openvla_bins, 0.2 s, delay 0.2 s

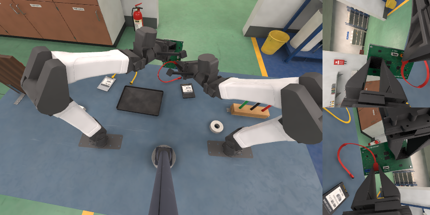R 76 -212 643, -34 -62 70, 5 -76 -65, 13. L 56 -276 608, 46 -57 69, -5 75 66, 29. Camera 1478, 0 -49 -87

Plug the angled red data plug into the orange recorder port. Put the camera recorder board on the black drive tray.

128 128 128 132 130 125 10 128 128 128 128 128 128 66
